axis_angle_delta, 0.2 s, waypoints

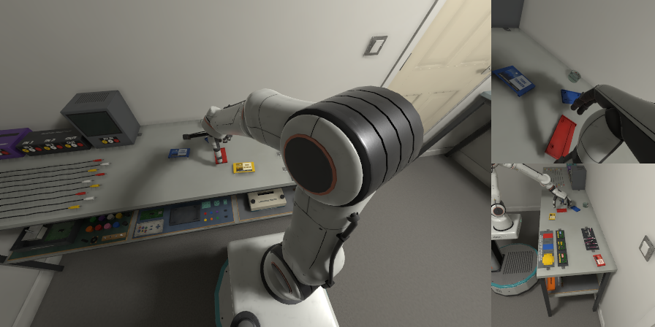R 589 181 52, 1 -1 -100, 100 2 1, 115, tips 21 -2 177, 33 135 178, 9 135 178, -14 57 94, -30 55 85. Base. Camera 16 145 636, 62 -10 -78, -16 -99 0

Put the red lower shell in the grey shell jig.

position: 0.1 0.4 -0.5; rotation: 0.96 -0.26 0.03 0.8; gripper: 11.5; thumb: 0.0 0.0 0.0; index: 0.0 0.1 0.0; middle: 0.0 0.0 0.0; ring: 0.0 0.0 -0.1; little: 0.0 0.0 0.0
base: 0.0 0.0 0.0
